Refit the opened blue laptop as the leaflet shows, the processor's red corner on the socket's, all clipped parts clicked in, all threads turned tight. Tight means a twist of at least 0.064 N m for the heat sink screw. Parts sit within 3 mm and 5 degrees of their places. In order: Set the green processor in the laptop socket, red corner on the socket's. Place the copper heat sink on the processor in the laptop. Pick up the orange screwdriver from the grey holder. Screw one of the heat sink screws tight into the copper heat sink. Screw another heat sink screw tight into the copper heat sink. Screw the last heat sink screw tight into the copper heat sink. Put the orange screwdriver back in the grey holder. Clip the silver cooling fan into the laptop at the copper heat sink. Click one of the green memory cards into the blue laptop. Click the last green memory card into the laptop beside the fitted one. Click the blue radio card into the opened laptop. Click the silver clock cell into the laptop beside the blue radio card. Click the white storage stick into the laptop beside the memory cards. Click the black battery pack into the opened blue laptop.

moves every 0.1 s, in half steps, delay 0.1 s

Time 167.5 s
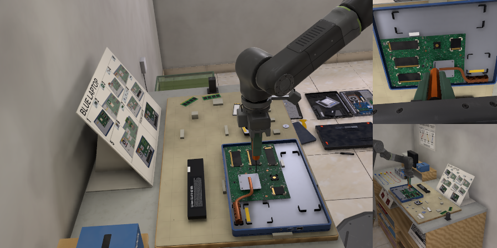C533 R528650441500600500513500401017e605543460

R503498500500388500500
R504498502500388500500
R504498502500388500500
R501498502500390500500
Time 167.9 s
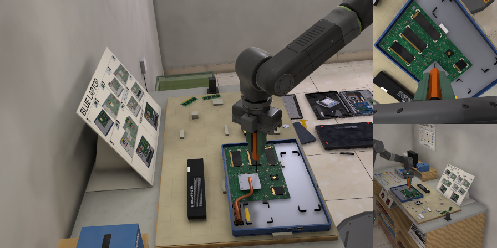C533 R528650441500600500584500445017e606543460

R501498502500390500500
R501498502500388500500
R503498500500388500500
R503498500500388500500
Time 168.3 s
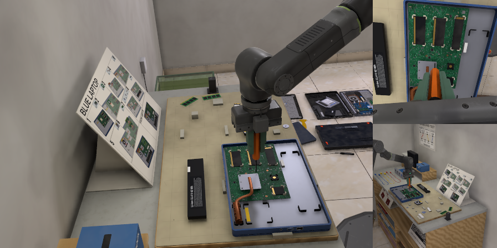C533 R528650441500600500596500527017e605543460

R503500500500388500500
R501500502498388501500
R501498502498388501500
R503498500500396500500
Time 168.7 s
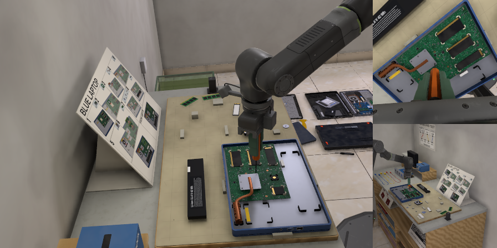C533 R528650441500600500542500591017e605544460

R503504500500436500500
R503508500500486500500
R503506503500544500500
R501504502500590500500
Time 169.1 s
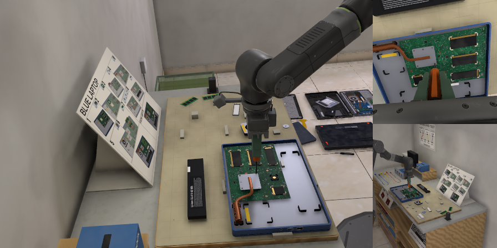C533 R528651440500600500511500599017e605544460

R501504502500610500500
R501504502500614500500
R501504502500614500500
R501504502500614500500
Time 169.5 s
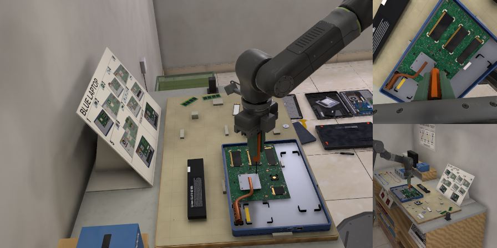C533 R528651440500600500580500560017e605544460

R501504502500614500500
R501504502500614500500
R501504502501614502500
R501504502501614502500
